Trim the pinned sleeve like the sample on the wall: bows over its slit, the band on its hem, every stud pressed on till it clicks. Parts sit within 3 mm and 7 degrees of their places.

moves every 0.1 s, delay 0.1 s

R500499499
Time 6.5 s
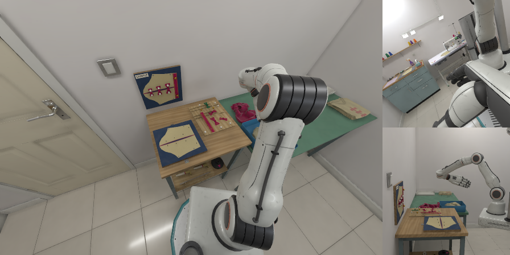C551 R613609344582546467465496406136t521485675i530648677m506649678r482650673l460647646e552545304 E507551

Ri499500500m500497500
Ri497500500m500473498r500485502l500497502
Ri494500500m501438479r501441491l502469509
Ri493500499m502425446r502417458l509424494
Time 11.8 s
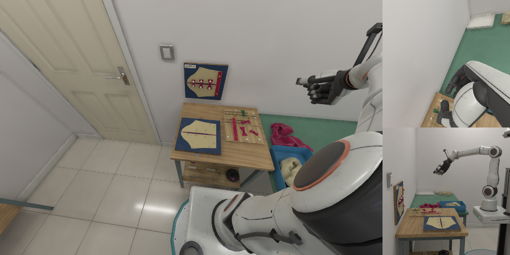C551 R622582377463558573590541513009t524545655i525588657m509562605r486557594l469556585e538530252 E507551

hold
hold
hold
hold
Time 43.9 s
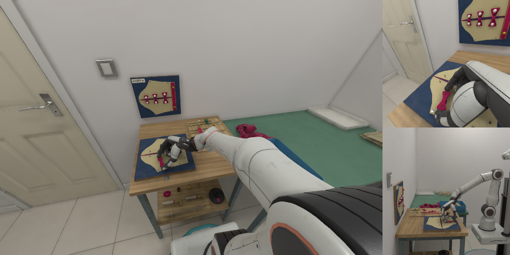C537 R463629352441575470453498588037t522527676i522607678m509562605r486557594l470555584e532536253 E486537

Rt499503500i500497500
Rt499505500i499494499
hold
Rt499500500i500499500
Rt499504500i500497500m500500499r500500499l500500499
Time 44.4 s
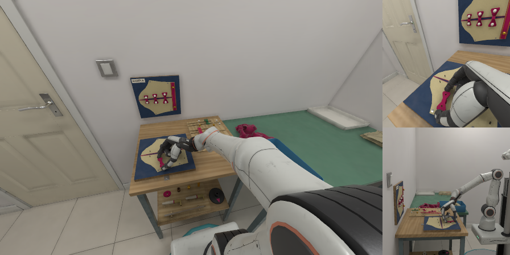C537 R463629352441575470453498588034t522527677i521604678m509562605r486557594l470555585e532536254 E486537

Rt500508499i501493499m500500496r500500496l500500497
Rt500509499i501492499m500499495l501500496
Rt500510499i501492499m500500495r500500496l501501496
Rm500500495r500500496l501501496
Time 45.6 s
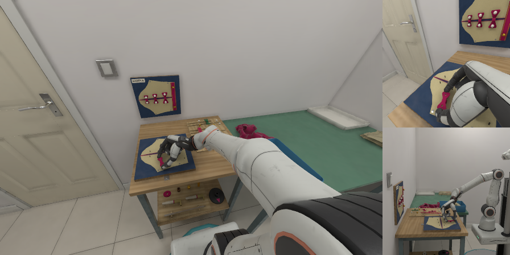C537 R463627352442577471453498588029t521531676i522601678m509562591r486558581l469558573e533537251 E486537

R497494498508500485500t501508499r499502499l500501499
R496494498510499482500m500501499r500502499
R496494498511499480500
R496495498510499482500
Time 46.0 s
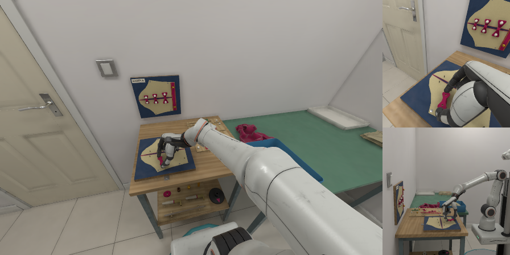C537 R463625351461590481452498588028t522533676i521600678m509564589r486560580l469560572e538538244 E486537

R496496498510499483500t501508499i501492499
R497498497509499483500
R496497497509499484500
R496499498509499484500
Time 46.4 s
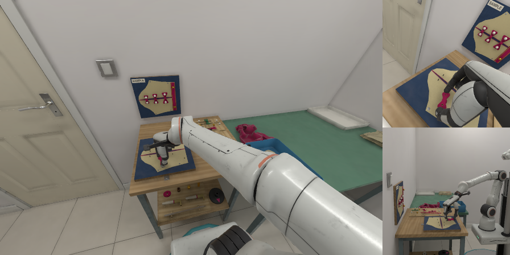C537 R462624351487599494451499587027t522534676i521599678m509564589r486561579l469560572e545539243 E486537

R497500498509499483500
R497500498510499481500
R496501497511498480500
R496503497512497479500t501509499i501492499
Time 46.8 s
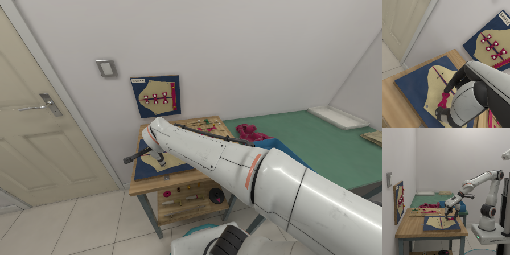C537 R462624351513599509449499586026t522534676i521599678m509564589r486561579l469560572e548539249 E486537

R496504497513497477500
R496505497514497476500
R496506497514497477500
R497507497514497477500
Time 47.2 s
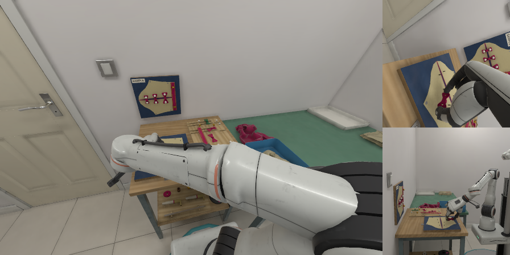C537 R461625350543586529445499584025t522535676i521599678m509564589r486561579l469560572e542536259 E486537

R498508497515497476500
R499509497515497476500
R500509497514497477500
R501509497513497480500
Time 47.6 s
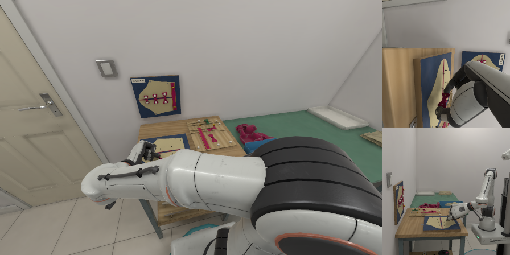C537 R461626350566558548441499581025t522535676i521598678m509564589r486561579l469560572e527535267 E486537

R501508498511497483500
R502506499508498487500
R503504500505499492500
R502502500503500495500
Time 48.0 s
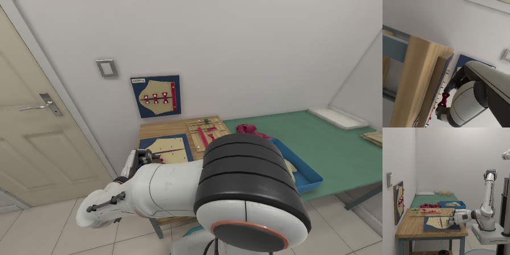C537 R461627350574531559437500578024t522536676i521598678m509564589r486561579l469560572e514537270 E486537

R502501500
hold
hold
hold
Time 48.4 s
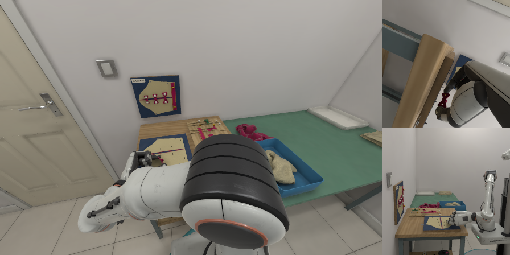C537 R461628350575527560437501578024t522536676i521598678m509564589r486561579l469560572e511538270 E486537

hold
hold
R501500501
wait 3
R501501500501500499500
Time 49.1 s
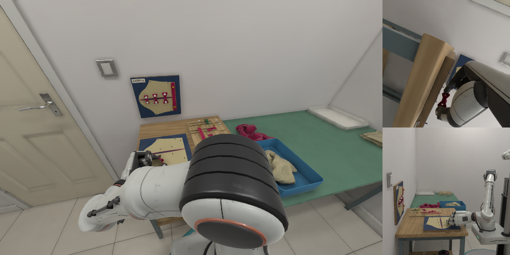C537 R461628350575527560437501578024t522536676i521598678m509564589r486561579l469560572e511538270 E486537

R501503500502500498500
R501504499502500497500
R501504499502500497500
R501504500502499498500
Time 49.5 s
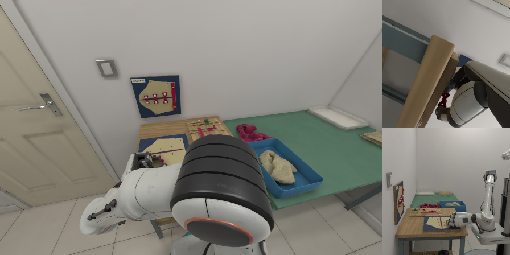C537 R461629350576523561438501578024t522536676i521598678m509564589r486561579l469560572e509538271 E486537

R501503500501500498500
R501502500
R500501500500500500500t500506499i501492498
R500500499t500503499i501496499
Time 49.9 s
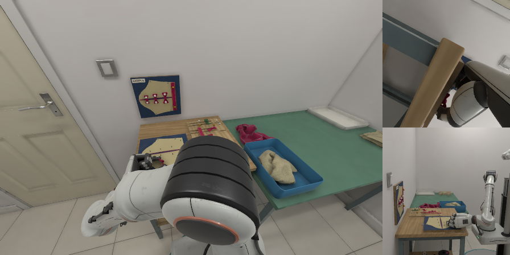C537 R461630350577520561437502578024t522536676i521598678m509564589r486561579l469560572e506539271 E486537

R499499498t501500500i500501500
R498499498t500499500
R498499498t500499500i500502500
R498498498500500501500t500498500i500502500
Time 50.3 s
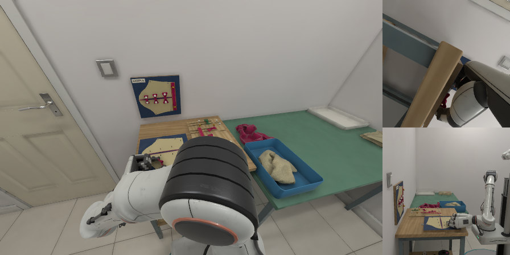C537 R460630349576520561437501578027t522534677i521600678m509564589r486561579l469560572e505539271 E486537

R498496498498500503500t500497500i500503500
R499494498497500504500t500491500i500509500m500498507r500499502l500499502
R500492499496500506500t499492500i500507500m500499508r500497509l501497507
R501492500495500507500m500500508r500498506l501498505
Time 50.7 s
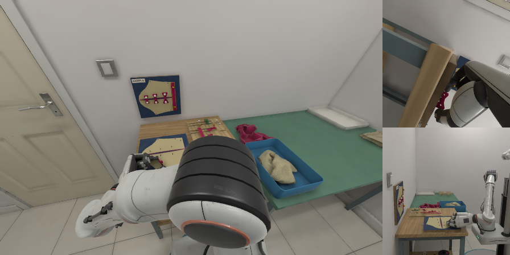C537 R459629348575525561437501578036t522527677i521607678m509563593r486560581l469559573e508538270 E486537

R501492501495500507500m500500508l501498507
R501492501494500507500m500499507r500497505l501499506
R502491501494500507500m500499506r500497505l501499506
R502491501494500508500r500498504l500500503
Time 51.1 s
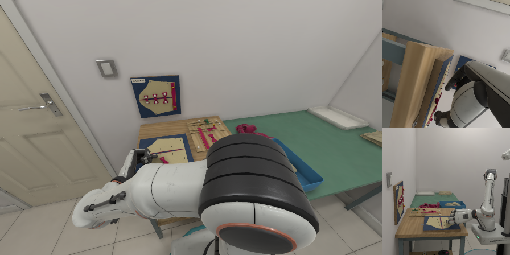C537 R459626348572538558437501578040t521524677i521609678m509562603r486556589l470556582e516537269 E486537

R502492501494500508500r500501502l500500501
R502491501493500509500r500501502
R503491501493500510500
R503491501492500511500
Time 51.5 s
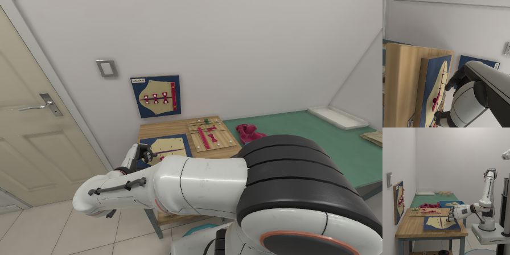C537 R459624349567552553437501578040t521524677i521609678m509562605r486556593l469556584e526535267 E486537

R503491501491500513500
R503491502490500513500
R503493502491500512500
R502495501494500509500
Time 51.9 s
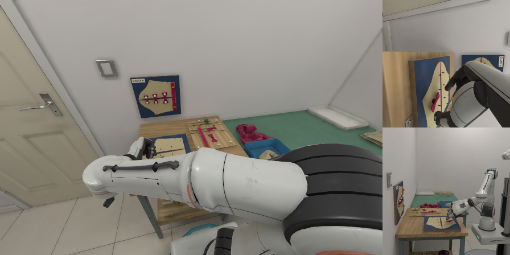C537 R460621349556570545437501578040t521524677i521609678m509562605r486557593l469556584e537536264 E486537

hold
hold
hold
R505506492502500497500
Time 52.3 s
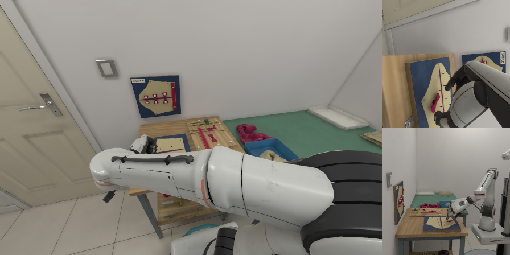C537 R460621349552575542437500578040t521524677i521609678m509562605r486557593l469556584e541536262 E486537

R509512485505501493500
R510516485507501491500
R510517488508500490500
R508515493506500491500
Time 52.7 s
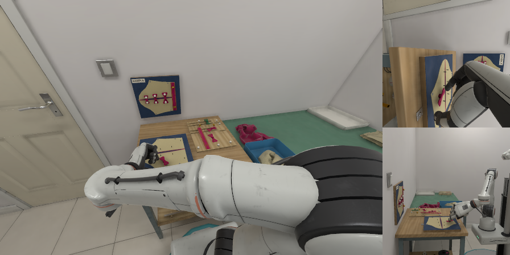C537 R463626344559566547438500578040t521524677i521609678m509562605r486557593l469556584e540536263 E486537

R505511497504500494500
R502506502502501497500
R501502505
R501500508
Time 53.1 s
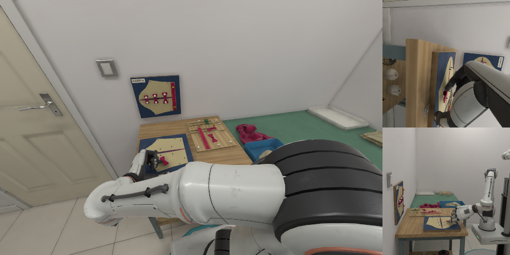C537 R465629343564558551438500578040t521524677i521609678m509562605r486557593l469556584e534535265 E486537

R502500509
R503500508
R504499507
R506499507
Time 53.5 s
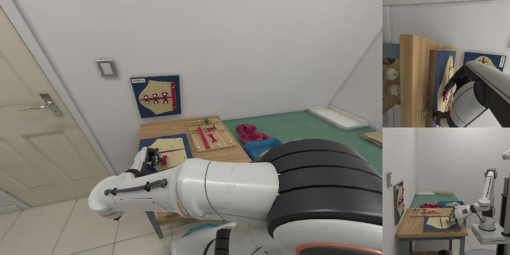C537 R466630347564558550438500579040t521524677i521609678m509562605r486557593l469556584e533535265 E486537

R507499506
R507499505
R508500504
R508500502
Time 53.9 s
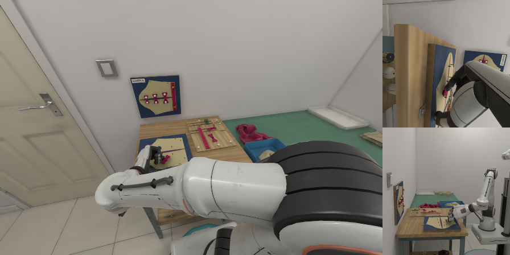C537 R469629349564558550438500578040t521524677i521609678m509562605r486557593l469556584e535535265 E486537

R507499501
hold
R502498501t500504500i500496500
R500495501501500499500t500509500i500491500
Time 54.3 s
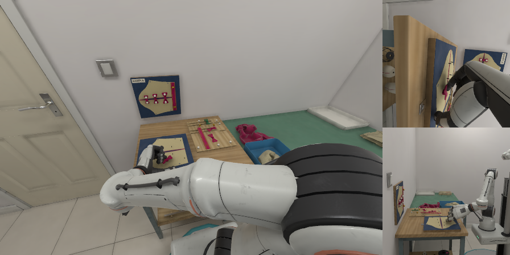C537 R471629350564558551438500578040t521524677i521609678m509562605r486557593l469556584e537535264 E486537

R499492500502500498500t500513500i500487500
R497493500503500496500t500512500i500487500
R496496501504500495500t500511500i500492500
R495499502505500494500t500503500i500493500
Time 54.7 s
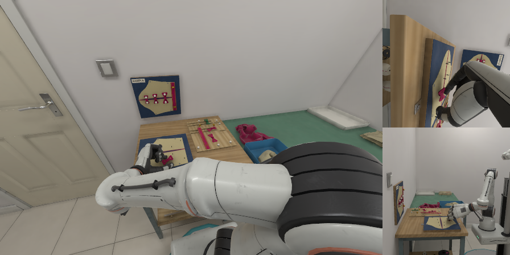C537 R470626350566553553438500578019t521538677i522594679m509562605r486557593l469556584e536535264 E486537

R494501502506500493500t500503500
R494502502506500492500t500502499i500495499
R494503502506500492500t501507499i501492498m500500497r500501497l501500497
R495503502506500493500t500501500i500501500m500500501r500501501l501500500
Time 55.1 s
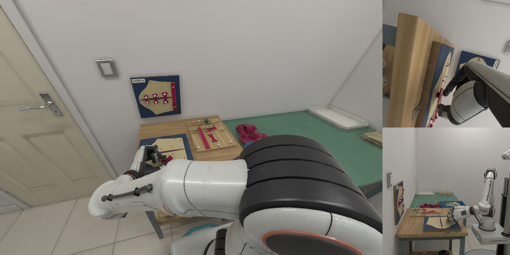C537 R467626351571541557438500578011t522543676i522588678m509562605r486557593l470556584e527535267 E486537

R495503502506500493500
R495503501505500493500i499504501
R495503501504500494500
R498501501503500496500
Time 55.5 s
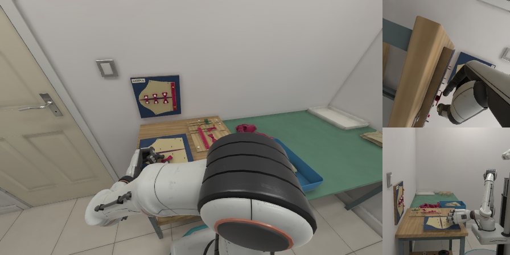C537 R465627352575529560438500578011t522543676i522589678m509562606r486557594l470556584e516537270 E486537

R500500501502500497500
R500500501
hold
hold
